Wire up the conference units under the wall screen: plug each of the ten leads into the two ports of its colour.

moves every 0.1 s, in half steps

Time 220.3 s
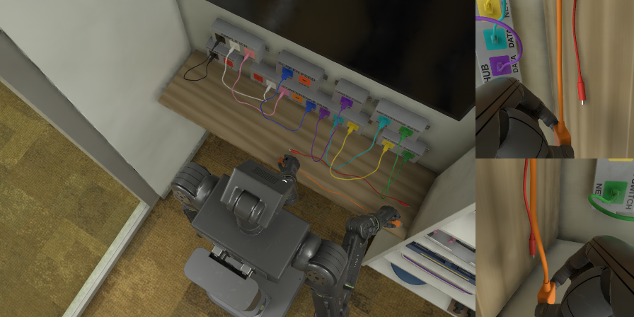C570 R617891329570566471539500592008t513525605i513553606m506538552r491536547l482535542e551860251 L520891389453566558422500437008t512475605i513447606m506463556r492466550l482466545e450867327

R478478476t502520493i504481493 Lt503478492i504520492m500500498r500499498l500499498e487496475
Rt502522492i504479492 L492492495t502480493i503518493m500500498
Rt501516495i502485495 L497498499501500502500t502487496i501512496r500499499
Rt502510497i496489496 Lt502489497i499510497m500499499r500499499l500499499
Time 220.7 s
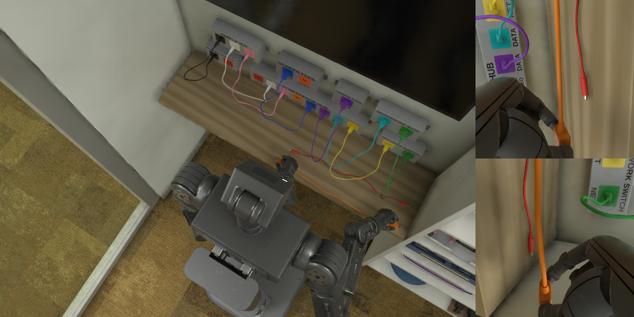C570 R614889326570566473536500593006t510526604i518553606m506538552r491536547l482535542e550858246 L518889387453566559422500438008t512475604i513446606m506463553r492465548l482465543e449867324

Rt506509498i494489496 Lt503489497
Ri498489496 Lt502489497
Li502511497
R499500498
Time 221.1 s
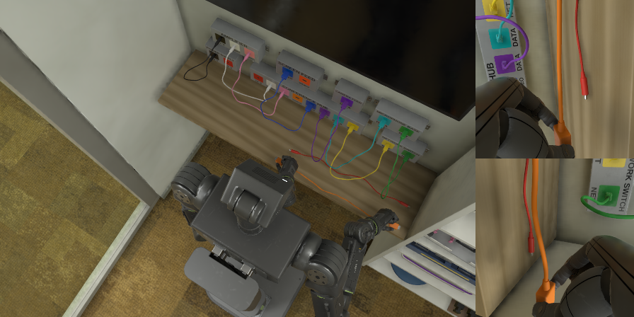C570 R614889326570566473536500593008t515524605i513553605m506538552r491536547l482535542e550858246 L518889387453566559422500438009t513475605i513446606m506462553r492464547l482465542e449867324

Rt499511497i501490498
hold
hold
hold
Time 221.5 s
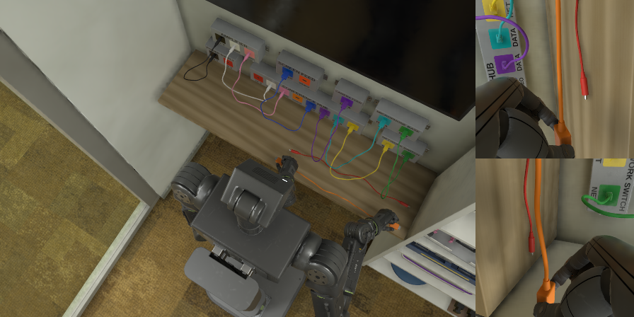C570 R614889326570566473536500593008t514525605i513554606m506538552r491536547l482535542e550858246 L518889387453566559422500438009t513475605i513446606m506462553r492464547l482465542e449867324

R485496507499496498500 L494498501500504500500
R469494515499488498500 L489498505499508498500
R442488532501478497500 L480496510499516498500
R418484546501468497500 L472492515497522499500
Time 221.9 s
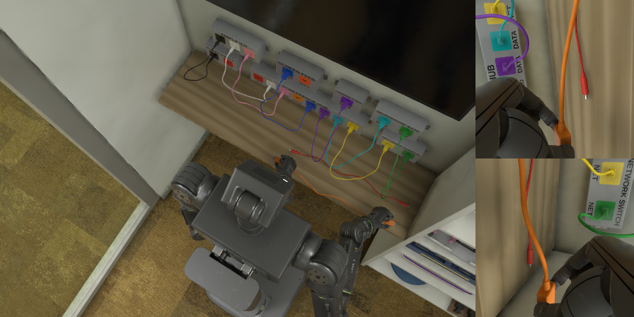C570 R610888329573565477530500595008t514525605i513554606m506538552r491536547l482535542e549858245 L516889388456566561419500441009t513475605i513446606m506462553r492464547l482465542e446867325

R397480557501462497500 L465490520497526499500
R387478564501456497500t499513496i502487495 L461488520496530498500
R382476567501454497500t500515495i503485494e503500501 L461488520496532498500
R381476570502452496500t500517494i503483493 L461486520496532498500
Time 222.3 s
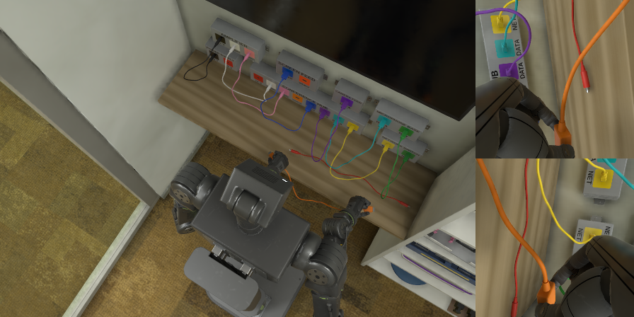C570 R589884341577563498503499600008t513525604i513553606m506538552r491536547l482535542e548858245 L510887392469568567409499459009t513475605i513446606m506462553r492464547l482465542e434866330

R381476570502452496500t501519494i503481493 L462488522497532499500
R381478570501452497500t501521492i503480492 L463488521497532499500
R383476569501452497500t502522492i504479492 L462488522496532498500
R383478569501450497500 L464488522496532498500
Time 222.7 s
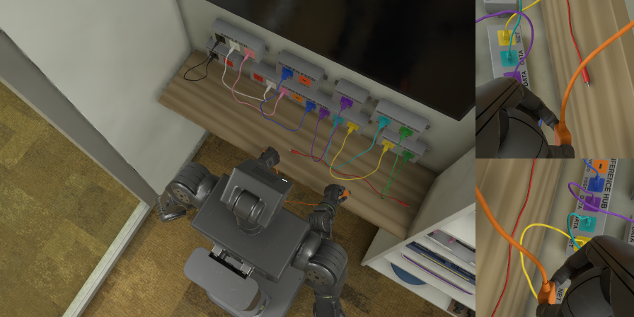C570 R569880354576561520475499597007t511526604i516553606m506538552r491536547l482535542e548860249 L504885395483569570403500477009t513475605i513446606m506462553r492464547l482465542e420862339

R383478569502450496500t503521492 L468488525496532498500
R384476570502452496500 L479488530497532499500
R386476571501452497500t508520493i497479491 L496488538496532500500
R392474572501454497500 L514488548496532500500
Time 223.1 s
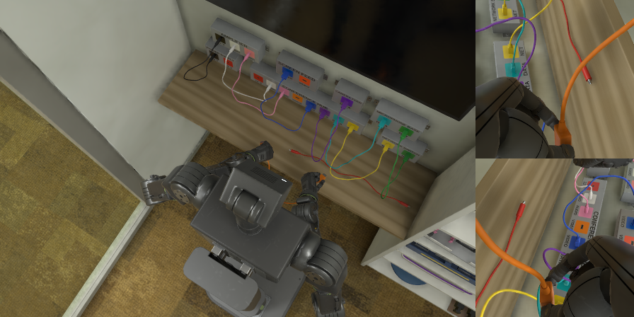C570 R549876367569559541449500586006t509526604i514553606m506538552r491536547l482535542e549863258 L502883401497571571400500496009t513475605i513446606m506462553r492464547l482465542e408854352

R405464578500458500500t511520493 L529488557496532500500t501488496i501512496
R422454587500464500500t508521492i504479492 L536486562496532500500t501486496i502514496
R442438595499472503500e524514636 L542486563496532500500t502484495i503516495
R459428604499478503500t500522492i504480492e532502652 L542486563496532500500t502481494i503518494
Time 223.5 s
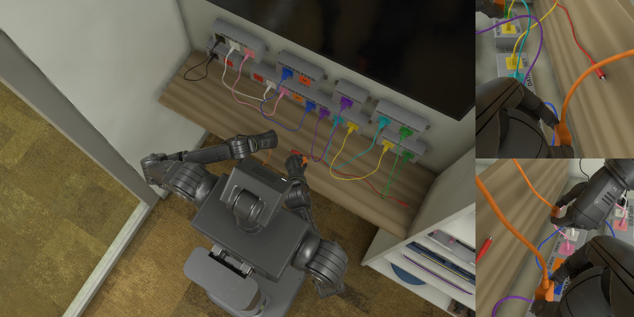C570 R535868383560559554433500574007t517525604i515553606m506538552r491536547l482535542e551867276 L508881412510573568401499516008t512475604i514447606m506462553r492464547l482465542e409848369

R472420607498484504500e526490658 L544488562496534500500t503479493i503519493
R476416609497486502500t499521492i500478491e509478655 L544486562496534500500t503477492i503521492
R478414608497486502500e496468649 L544486562497532499500
R478414608498486504500t506521492i495477489e507452647 L542488559499532498500i501522491
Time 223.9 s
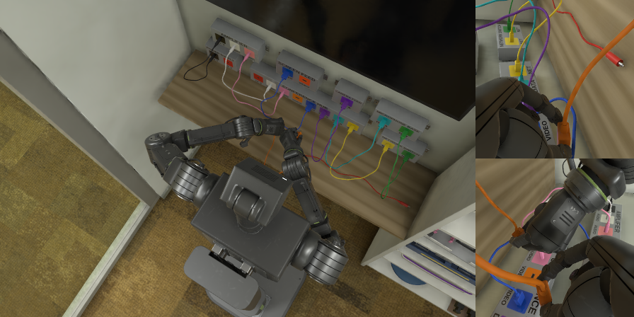C570 R531854403555561557427501568002t508528603i526549605m506538552r491536547l482535542e553864303 L516879423523574563406499535006t510473604i520447606m506462553r492464547l482465542e413841385

R480418607498486504500t511520492i492478489e535434643 L539490556503532498500t506480492i498522490
R487424607498484504500t514519493e562412636 L540492553507530496500
R500438606496482505500i499479490e577398619 L539494551510528494500t510480492
R513454603496482505500t506522492i503482493e581390600 L538494549511528491500t507478492i503519493
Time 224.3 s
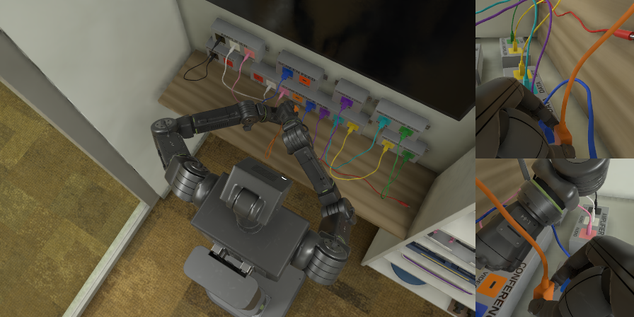C570 R528842422548563561421501561007t521524605i515551605m506538552r491536547l482535542e561851327 L524878433536571561414500551008t515475605i513448605m506462553r492464547l482465542e419834394

R525470593497482507500t498522492e570400574 L532494544509524492500
R532482581497484507500i501481492e546422551 L529492539507518493500t500483495i502513496
R527490559499488506500 L521494527507512496500t498488497i501508498
R521494537 L514496515t498489497
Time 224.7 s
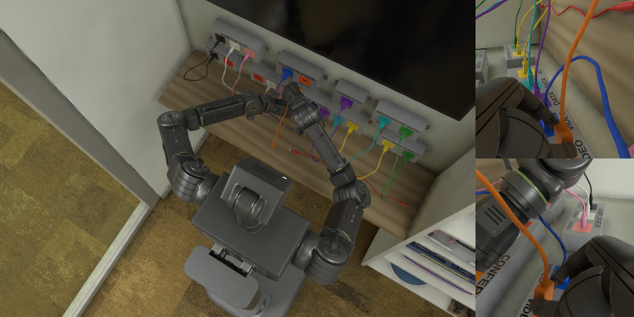C570 R532840436541566563416500554007t520525604i514552606m506538552r491536547l482535542e570837338 L529877440545567560420500560009t515475605i513446606m506462553r492464547l482465542e424832399

R511496517t497521492 Li501510497
Rt496515496i500486495
Rt496510498i499490497 L502498496
Rt498510497i500490497
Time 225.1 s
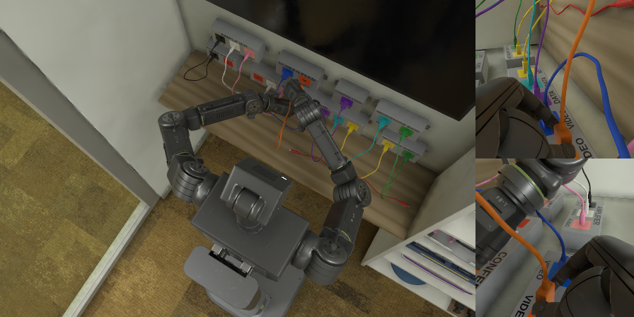C570 R533839438540566564416500554008t516524605i513553606m506538552r491536547l482535542e570836339 L529877440546566560421500561009t514475605i513446606m506462553r492464547l482465542e425832399

Ri501491497
Rt500512497
hold
R501498494
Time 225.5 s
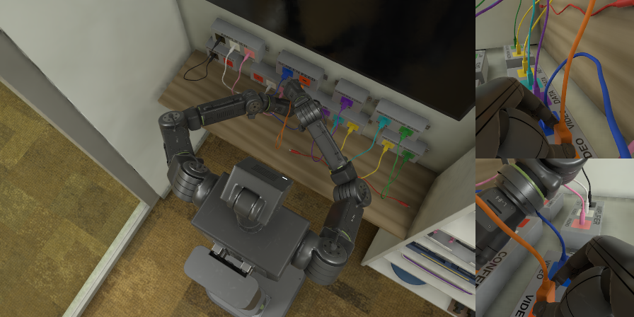C570 R533839438540566564416500554008t515525605i513554606m506538552r491536547l482535542e570836339 L529877440545566560421500561009t514475605i513446606m506462553r492464547l482465542e426832399

R503498493t499510497 L501496494
hold
hold
hold
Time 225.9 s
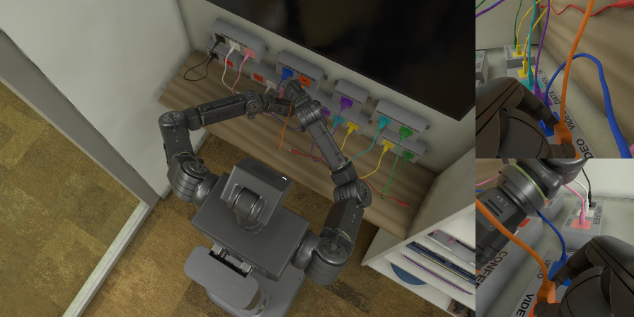C570 R533839437540566564416500554008t514525605i513554606m506538552r491536547l482535542e570836338 L529877440545566560420500561009t514475605i513446606m506462553r492464547l482465542e426832399

Lt499489497i502511497
hold
R504498502497496499500 L503498501500506500500
R509498511496492498500 L508498509499514503500
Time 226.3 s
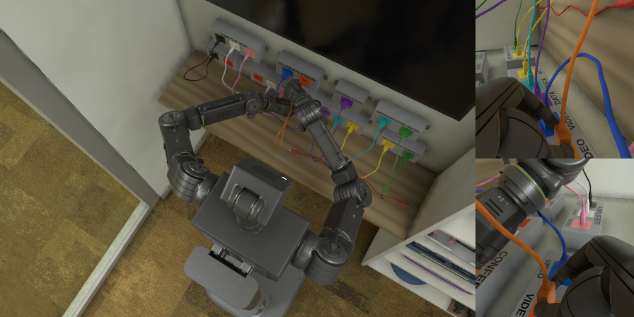C570 R534839438540566563415500553008t514525605i513554606m506538552r491536547l482535542e570835339 L529877440546566559421500561009t512475605i513446606m506462553r492464547l482465542e426832400

R512498516496492498500t499510497i502489497 L511496514498516501500
R510500513497494499500 L509496511
R507498507 L506496506500506500500
L503496501
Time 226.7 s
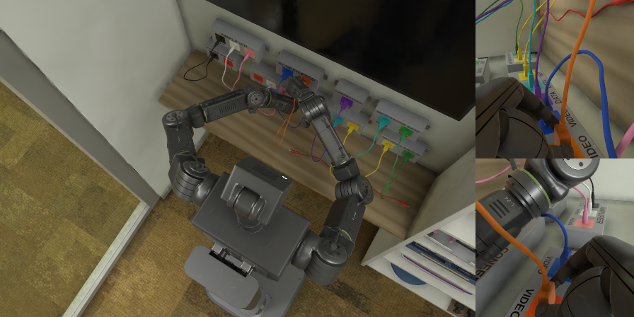C570 R535840441538567564413502550008t513525605i513553606m506538552r491536547l482535542e571833340 L531877442550567555426500567009t512475605i513446606m506462553r492464547l482465542e429832400

R502496499 L503498501
R503498501 L504498502
R505500504 L505500504
R509500506 L507498507t501487496i501513496
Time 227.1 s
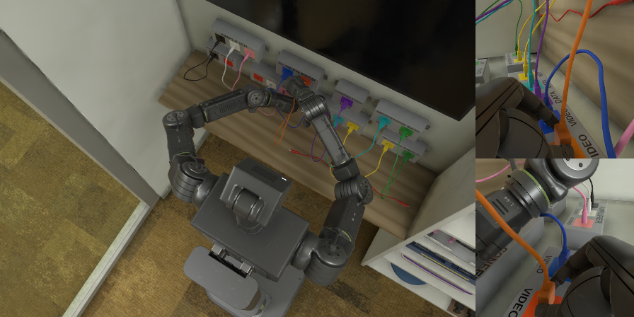C570 R535839441538567564413502550008t513525605i513553606m506538552r491536547l482535542e571832341 L531877443550567555426500567008t513475605i513446606m506462553r492464547l482465542e429832401

R509500506 L508500509t502485495i502515495
Rt500513496i502488496 Lt501483494i502517494
Rt500515495i502485495 Lt501481493i503518494
Rt500517494i502483494 Lt500479492i503520493
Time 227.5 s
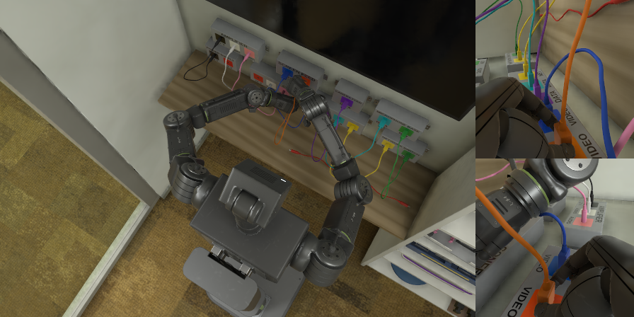C570 R536839441538567564413502550008t514525604i513553606m506538552r491536547l482535542e571832341 L531877443550567555426500567008t514474604i513447606m506462553r492464547l482465542e431833401

Rt500519493i502482493 Lt501478491i504521492
Rt500521492i503480492 Lt500479492
Ri504479492
hold
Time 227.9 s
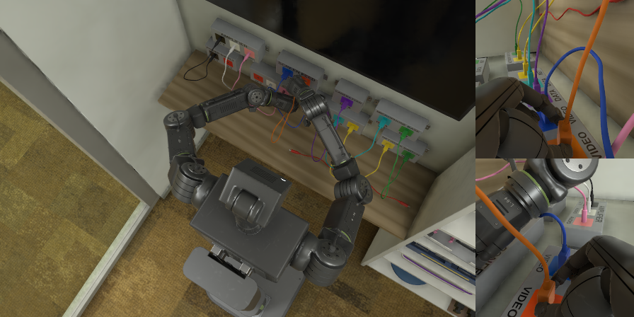C570 R536839441538567564413502550007t514525604i516553606m506538552r491536547l482535542e571832341 L531877444550567555426500567007t512473604i520447606m506462553r492464547l482465542e431833401

Rt500519494i503481493 L504498500t503482493i497520492
R502500499t499518494i498482493 L503498493t504483494i496518493
R500500496t499517495i498483494 L501498487t504484495
R500498496t499516495i500484494 L496498482t505484495i499517494
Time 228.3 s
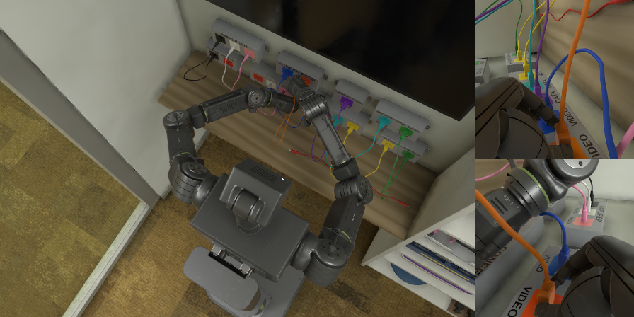C570 R536839441538567564413502550008t513525604i513553606m506538552r491536547l482535542e571832341 L531877443550567555426500567008t513475604i514447606m506462553r492464547l482465542e430832401

R500498496i502485495 L491498478t504484495i501515495
Rt500515495 Lt503487496i501511496
Lt502492498i500507498
Rt500514496i502486496 Lt501492498i500507498m500501501l500500501
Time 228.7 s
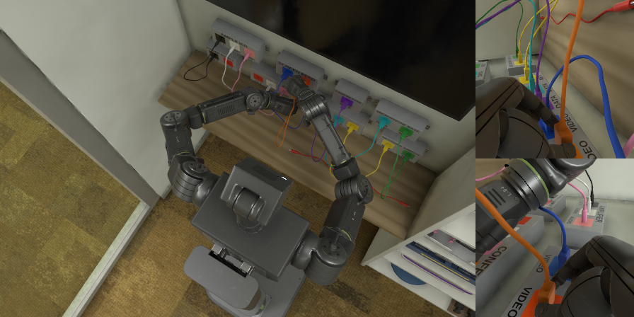C570 R536839441538567564413502550008t513525604i513553606m506538552r491536547l482535542e571832341 L530877440550567555426500567009t515475604i513446606m506462553r492464547l482465542e427832400

Rt500509497i502491497 L501498494t500492498r499500501l500501502
Rt499507498i501493498m500500501l500499501 Lm500501502
Rm500499502r500500501 Lt499492498r500500501
Rr500500502l501499502
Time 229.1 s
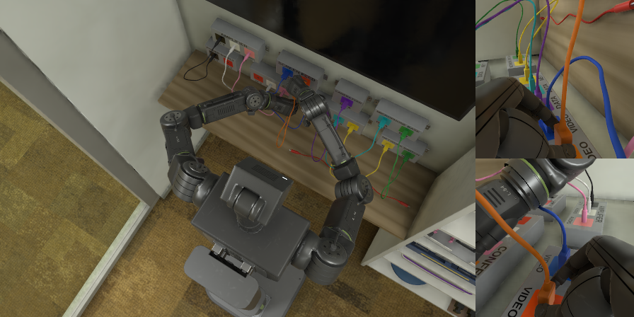C570 R536839441538567564413502550008t513524604i513553606m506538553r491536547l481535543e571832341 L530877440550567555426500567008t514475605i513446606m506463554r491464548l481466544e427832400

Rm500500502r500499502 L502498499500498500500
L504500507501494502500
L507500512502492503500
L506498510
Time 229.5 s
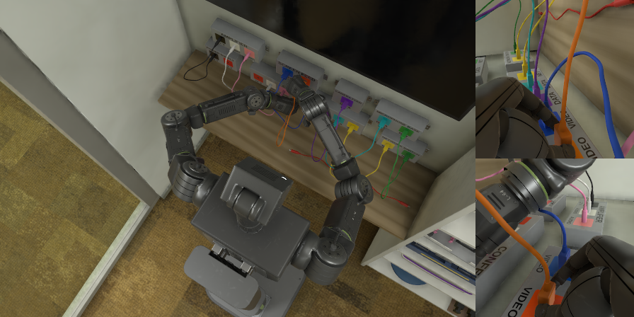C570 R536839441538567564413502550008t513524604i513553606m506538555r491535549l482534545e571832341 L531877441548567557424499565008t514475605i513446606m506463555r492464548l481466544e428832400

L506498506
L504498502
L503498501
L503496501
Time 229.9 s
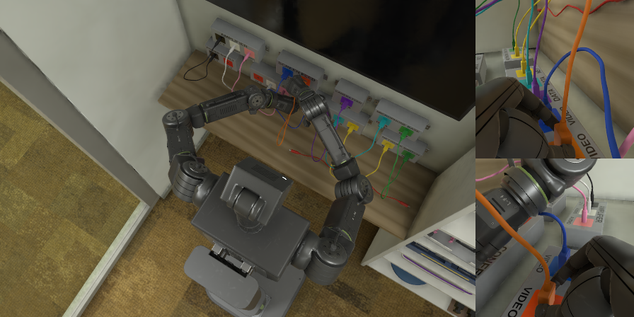C570 R536839441538567564413502550008t513524604i513553606m506538555r491535549l482534545e571832341 L531877443547567558424498564008t514475605i513446606m506463555r492464548l482466544e429832401

L504496502
L502498503
L499498503t499491497i501508498r500500501
L501498502t499489497i501510498
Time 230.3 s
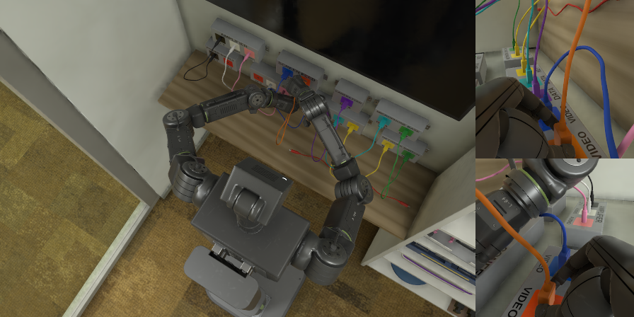C570 R536839441538567564413502550008t513524604i513553606m506538555r491535549l482534545e571832341 L531877443547567558424498564008t514475604i513446606m506463555r492464549l482466544e429832401

L503498498i502511497m500499499r500500499l501500499
L507498496t500488497i502513496
L508498497t500487496i502515495m500499498l500499499
R503500498 L507498503t500485495
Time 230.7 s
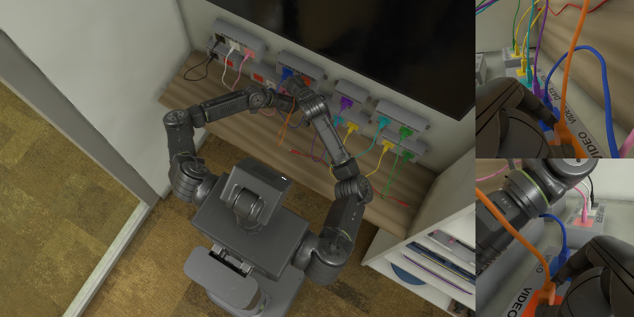C570 R535839441538567564413502550008t513524604i513553606m506538555r491535549l482534545e571832341 L532877443547567558423498564008t514475604i513447605m506462553r492464548l482465543e430832401

R506500501 L504498507r500499499
hold
Lt499486496
Rt499509498i501492498
